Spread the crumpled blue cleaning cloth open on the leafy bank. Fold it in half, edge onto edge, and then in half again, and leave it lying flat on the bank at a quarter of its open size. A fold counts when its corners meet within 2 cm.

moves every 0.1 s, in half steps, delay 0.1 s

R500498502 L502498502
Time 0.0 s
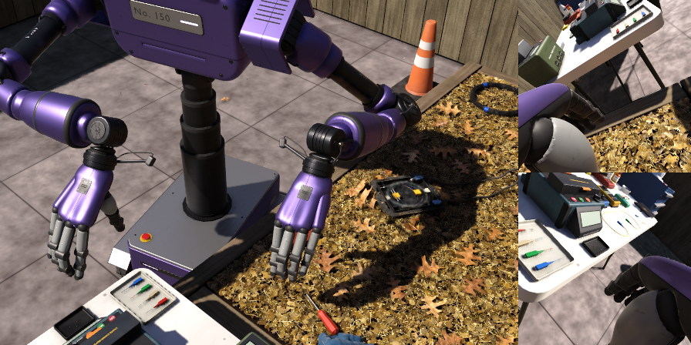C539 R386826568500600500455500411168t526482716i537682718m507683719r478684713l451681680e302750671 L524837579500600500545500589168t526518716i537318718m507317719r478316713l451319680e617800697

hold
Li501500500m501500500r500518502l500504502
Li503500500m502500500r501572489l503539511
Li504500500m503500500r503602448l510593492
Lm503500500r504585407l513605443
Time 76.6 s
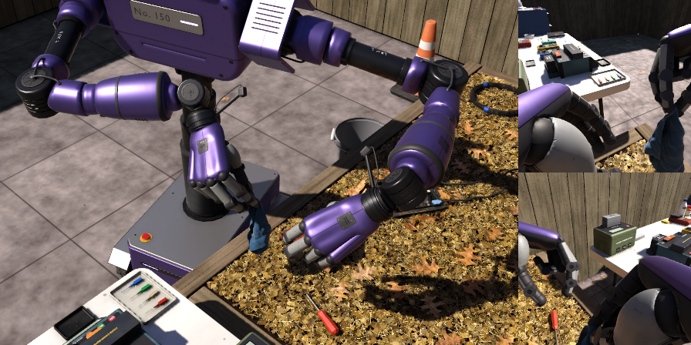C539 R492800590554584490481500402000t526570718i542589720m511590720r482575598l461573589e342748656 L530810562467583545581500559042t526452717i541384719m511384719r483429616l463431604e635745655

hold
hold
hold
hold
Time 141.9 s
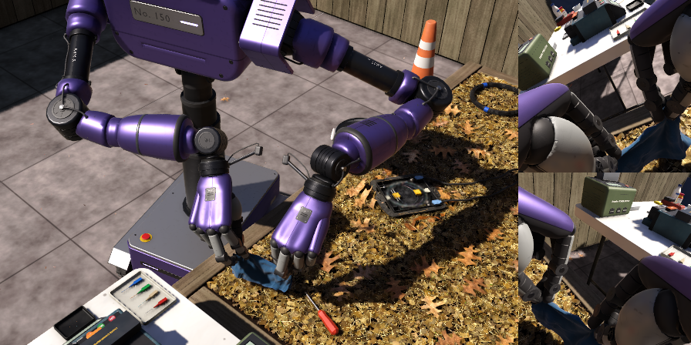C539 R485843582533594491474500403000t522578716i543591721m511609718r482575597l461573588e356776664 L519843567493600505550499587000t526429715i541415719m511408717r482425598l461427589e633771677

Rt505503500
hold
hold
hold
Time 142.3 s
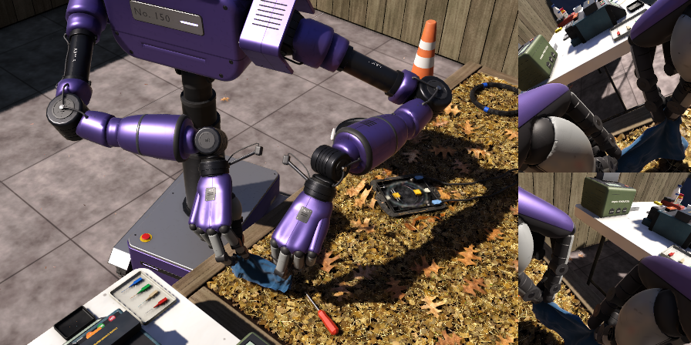C539 R485843582533594491474500403000t522578716i543590721m511609718r482575597l461573588e356776664 L519843567493600504550500587000t526429715i541415719m511408717r482425598l461427589e633772677

hold
hold
hold
hold
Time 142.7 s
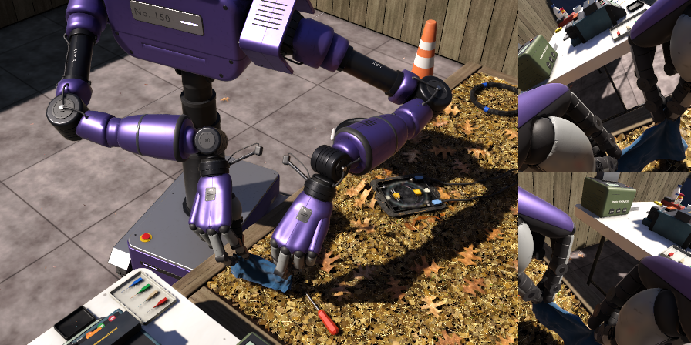C539 R485843582533594491474500403000t522578716i543590721m511609718r482575597l461573588e356776664 L519843567493600504550500587000t526429715i541415719m511408717r482425598l461427589e633772677

hold
hold
hold
hold
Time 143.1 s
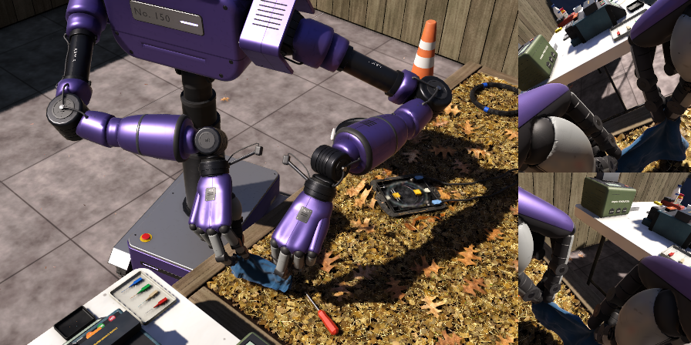C539 R485843582533594491474500403000t522578716i543590721m511609718r482575597l461573588e356776664 L519843567493600504550500587000t526429715i541415719m511408717r482425598l461427589e633772677

hold
R498502498 L498502498
R494508494 L496506494498500502500
R486516486498498502500 L490514486496500502500
R482522480498498504500 L486522480494500504500
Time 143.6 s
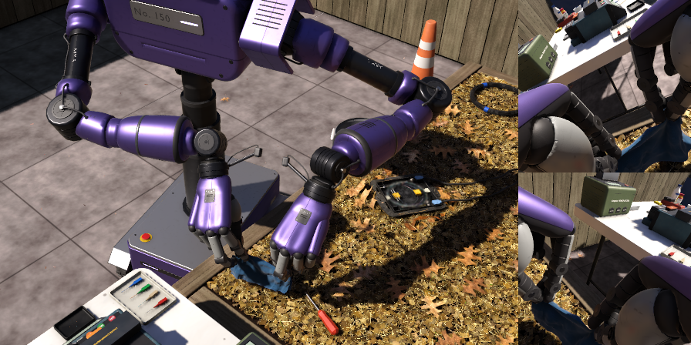C539 R485845581532594491474500403000t522578716i543590721m511609718r482575597l461573588e356776664 L518845566492600504550501587000t526429715i541415719m511408717r482425598l461427589e633772676

R480526476498500506500t505504499 L484526474492500504500
R480528478496502506500t505506498i497492497m500499500 L486528478492500506500
R486526490494502504500t505508498i497491497 L494526490488500508500
R494522506494500504500t505509497i497490496m500498499 L500522504486498508500e490534530
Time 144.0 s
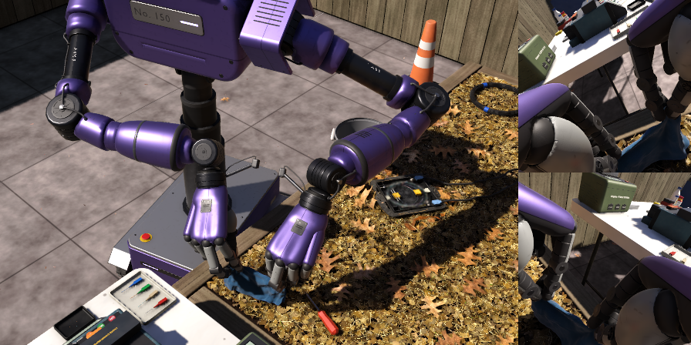C539 R480851575528595489474497403000t522578716i543591721m511609718r482575597l461573588e356776664 L514851560490600500550505586000t526429715i541415719m511408717r482425598l461427589e631774673

R506520522494500504500t506511497i497489496m500498499 L510522524484498510500
R514516534492502502500t506512496i496488496m500497499e506526514 L516518536482498510500
R516516540492502502500e506538520 L520520544484500510500
R516516542492500504500t505510497i496488496m500499500e506518510 L520520544486500508500
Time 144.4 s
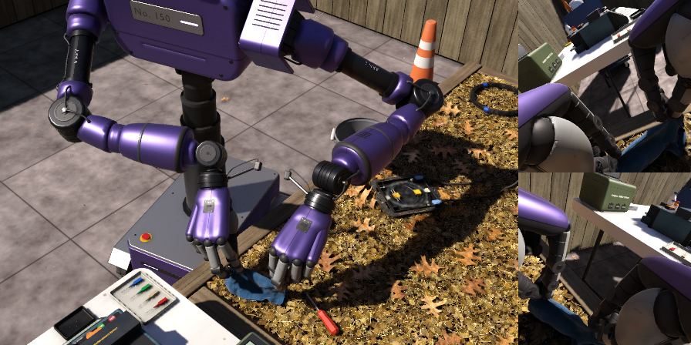C539 R481855580527595485474492404000t522579716i543591721m511606717r482575597l461573588e356779666 L516855565483598489549518585000t526429715i541415719m511408717r482425598l461427589e630780688

R516520538t506512496e506492496 L518522542486500508500
R516518538496500502500e506478488 L518522542488500508500
R514518538m500499500e506480488 L518522542488500506500
R516520538500498502500e508482490 L518524538490498506500
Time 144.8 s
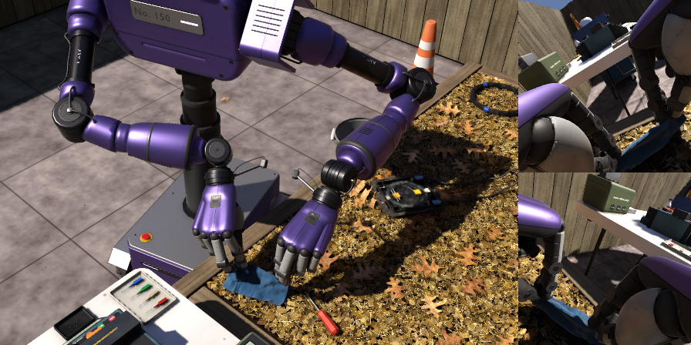C539 R485859587526594480474486404000t522580716i543591721m511606717r482575597l461573588e358780666 L519859572478595478548530582000t526429715i541415719m511408717r482425598l461427589e629782709

R516520536e510484492 L518526538490500506500
R516518534e510488494 L518524538490500506500
R512520534502500502500e510492496 L518524538492500506500
R512522534e510496498 L516524534492500506500
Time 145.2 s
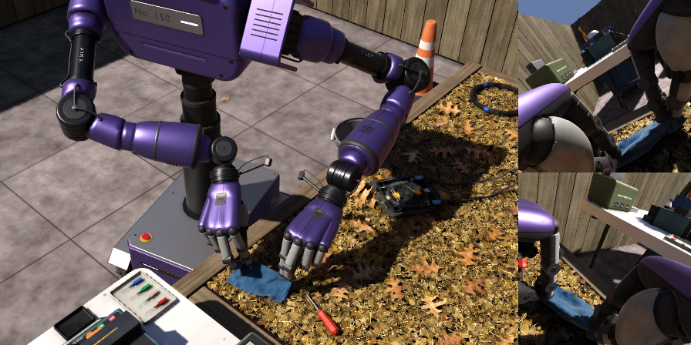C539 R488865596525595479474486404000t522580716i543591721m511605717r482575597l461573588e362776664 L523864581473591469546541579000t526429715i541415719m511408717r482425598l461427589e627779726

R514518528e508496500 L514524528492500506500
R510516522e506498500 L512520526494500504500
R506510516e500498500 L510514518498500502500
R504506512e496500500 L506508512500500502500
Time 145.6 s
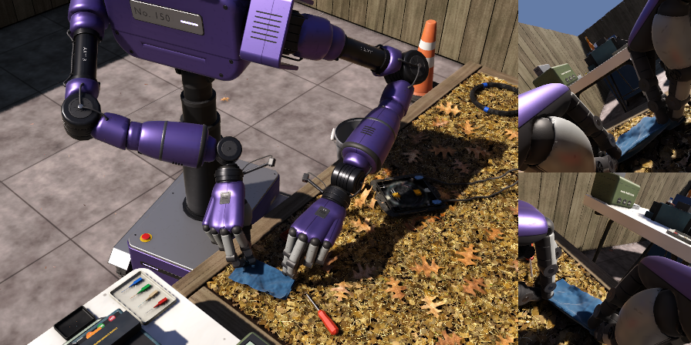C539 R490869600525595479474486404000t522580716i543591721m511605717r482575597l461573588e365776664 L525868586470588463544547577000t526429715i541415719m511408717r482425598l461427589e626776732

Re494500500 L502502504
Rt505507498i497490496m500502500
Rt505502499i498492497m500504501
L502498502
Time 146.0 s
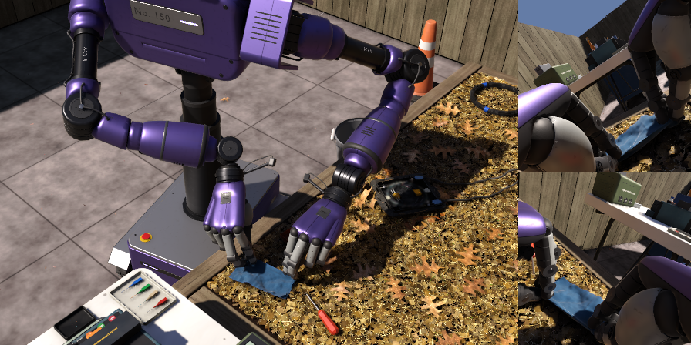C539 R491869601525595480474486404000t522580716i543591721m511606717r482575597l461573588e365776664 L525869586469588464544547577000t526429715i541415719m511408717r482425598l461427589e627776732

hold
hold
Rt504503500i497493498r500500501l500500501 L502498502500500498500
R502498504500498500500t504496501i498500499m500500501r500499503l501499503 L502498502502500498500t502499499i500498499m500497500r500501503l501501503
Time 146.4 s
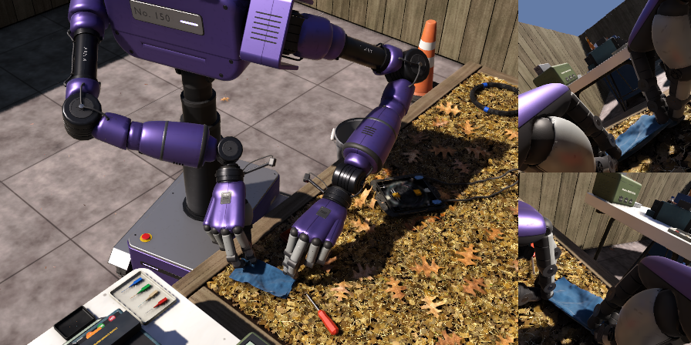C539 R491869601525595480474486404000t522578716i543590721m511609718r482575598l461573589e365776664 L525869586469588464544547577000t526429715i541415719m511408717r482425598l461427589e627776732

R502498506502498498500t504485502i499512501r500498506l502495507e486510504 L502498504506500496500t501509502i501488502m500489502r500504511l501502505
R502498506502498498500t504478502i498509498r500496514l501498509e484516506 L502496504508500494500t501515503i501480501m500485503r500502511l502504513
R502498508504496498500t502481501i499516501r500497513l501498507e482518508 L500494504512500494500i500488499m500488502r500502507l501502507
R504498510504496500500t500490500i500511499e482518510 L502496506514500492500i500488499r500500504
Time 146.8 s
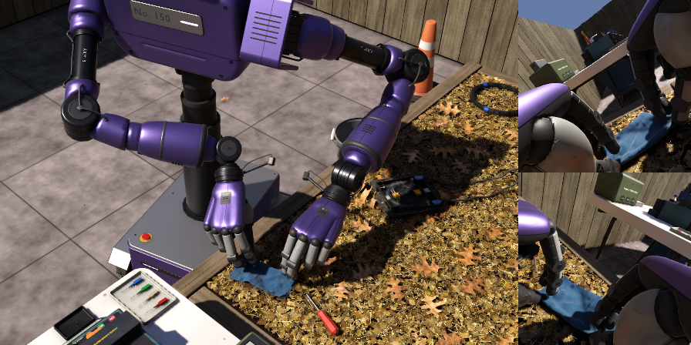C539 R491869602526595482476488404017t526561718i541599720m511609719r483571609l462570597e364777665 L526869587472591468545541579016t527440717i542400720m511395719r482428609l462431598e627775731

R504498510506496498500t500497500i501507500r500500504l501500503e482520510 L502496508516500490500r500500504l500500503
R506498512508496498500l501500503e482520510 L504494510520500488500i500495501r500500504l501502505
R506498512512496498500m500500501l501500503e482522512 L504494510526500486500r500500504l501501504
R508496514514494496500r500499501l501500503e482522514 L504494510528502484500r500501502l501500502
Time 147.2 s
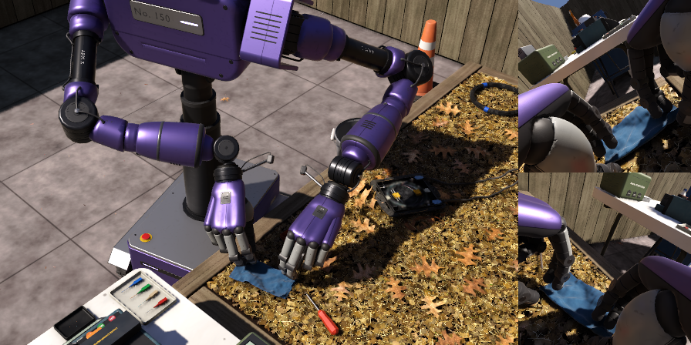C539 R492869605527596490479495402027t526555718i542608720m511609719r483571615l462569602e362782667 L527869590481597485548523585026t527444718i541392719m511392719r482429614l463432604e630775724

R506494516514494496500l501500502e482520512 L504492510528502482500r500501502
R504488516512496496500l501499502e484522512 L504486510526502484500
R504478516512496496500e484528516 L506476510522502486500
R500468512510496496500e482534520 L506468508518504488500
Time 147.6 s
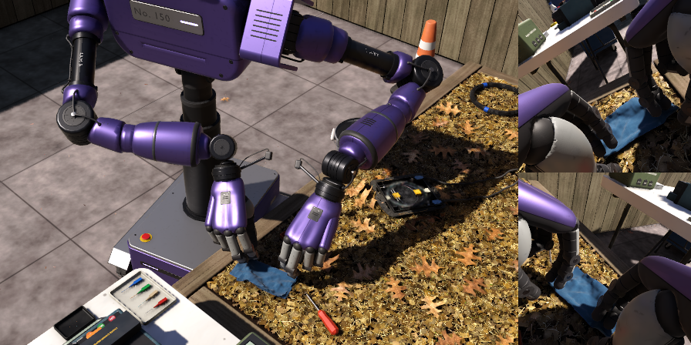C539 R493867608529596500483505402027t526555718i542608720m511609720r483570616l463568604e360785669 L528867593491600502550502587026t527444718i541392719m511392719r483430616l463431604e633772712

R488462508506494494500e470536524 L506462504512510492500
R476460506502494492500e454538528 L506460498508518494500e514472428
R464458500498494490500e434524522 L504458492504526498500e506486440
R454458496498492488500e418510516 L500456488500532500500e502496444
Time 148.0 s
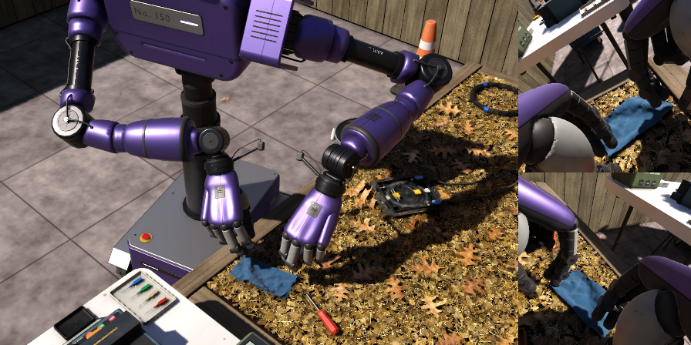C539 R489857610534594505488509401027t526555718i542608720m511609720r483570616l463568604e351792674 L530858593498599510560493580026t527444718i541392719m511392719r483430616l463431604e637764700

R448460492498492486500e408502514 L498460484498536500500e502496442
R446464492498492484500 L498464484496536500500e510466424
R448474494498492486500 L494472486498536502500e514448410
R448484494498492488500 L488482488498536502500e510452408
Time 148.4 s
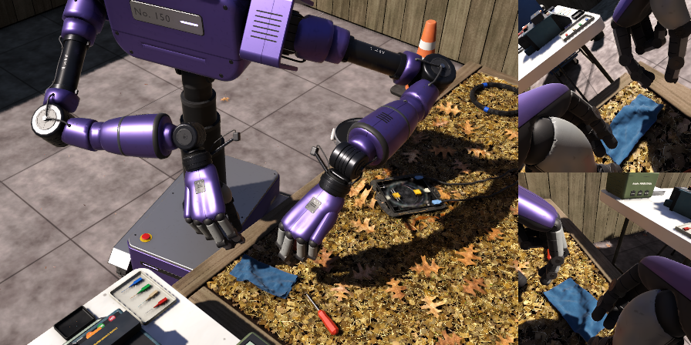C539 R480850608543590505494508401027t526555718i542608720m511609720r483570616l463568604e338793677 L530851590500600508577495563026t527444718i541392719m511392719r483430616l463431604e638762695

R448496494498494490500 L482492488498536500500
R448502494498494492500 L478496490498536500500
R450504494498494492500 L476496490498536502500
R450504494498494492500 L478498490496534502500
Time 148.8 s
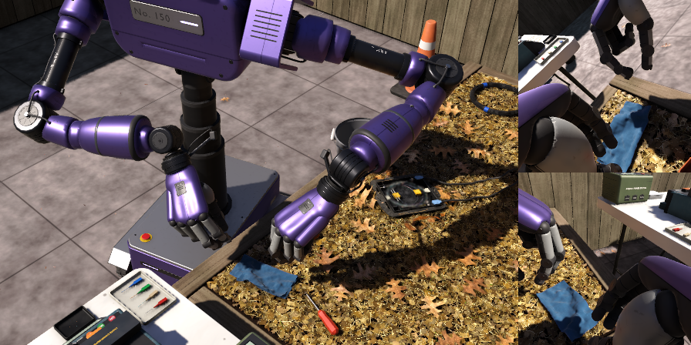C539 R469849607548588505500506400027t526555718i542608720m511609720r483570616l463568604e322793682 L526850588502600507592495539026t527444718i541392719m511392719r483430616l463431604e639754681

R450504496498494492500 L478498490496534502500
R448506494498494494500 L478496492498534504500
R448506492498496494500 L478498490498534504500
R450504494500496492500 L478500490496536504500e478440392
